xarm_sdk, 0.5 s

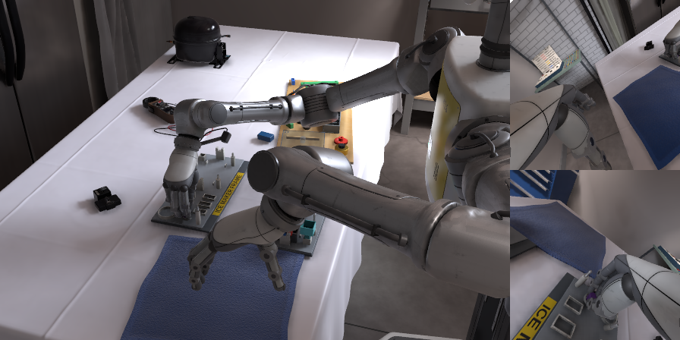R 669 -81 34, 1 5 -100, 15 99 5, 6, tips 17 39 134, 26 61 136, 6 61 135, -11 47 60. L 453 359 256, 0 0 -100, -100 0 0, 104, tips 9 10 133, 25 -112 135, 6 -113 135, -11 -113 131. Base. Camera 327 1006 875, 13 -83 -54, -99 -15 -1
right.set_servo_cartesian([669.1, -81.0, 33.9, 177.3, 0.1, 171.6])
right.set_gripper_position(51)
right.move_thumb(16.6, 38.6, 133.9)
right.move_index(25.7, 61.5, 135.9)
right.move_middle(6.4, 60.7, 135.0)
right.move_ring(-10.7, 47.0, 60.2)
left.set_servo_cartesian([453.4, 359.1, 256.3, 180.0, -0.1, -90.1])
left.set_gripper_position(850)
left.move_thumb(8.8, 9.9, 133.1)
left.move_index(24.9, -112.5, 134.8)
left.move_middle(6.5, -112.6, 135.3)
left.move_ring(-11.4, -113.1, 131.3)
base.move(0.0, 0.0, 0.0)

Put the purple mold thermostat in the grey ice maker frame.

right.set_servo_cartesian([669.3, -81.2, 33.8, 177.3, 0.2, 171.6])
right.set_gripper_position(82)
right.move_thumb(16.3, 35.8, 134.1)
right.move_index(26.0, 63.7, 135.7)
right.move_middle(6.4, 62.7, 135.1)
right.move_ring(-10.7, 47.1, 60.2)
left.set_servo_cartesian([453.5, 359.0, 256.4, 180.0, -0.1, -90.1])
base.move(-0.1, -0.1, 0.0)
